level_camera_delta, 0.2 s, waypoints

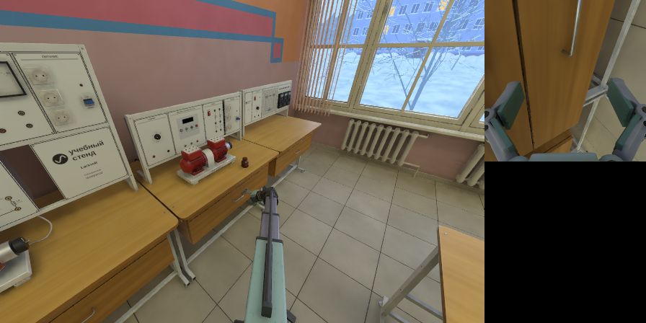R 25 879 962, -67 57 47, 52 82 -26, 96. Camera 1064, 0 51 86, 100 0 0

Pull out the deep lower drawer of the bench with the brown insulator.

R492542534499515512500
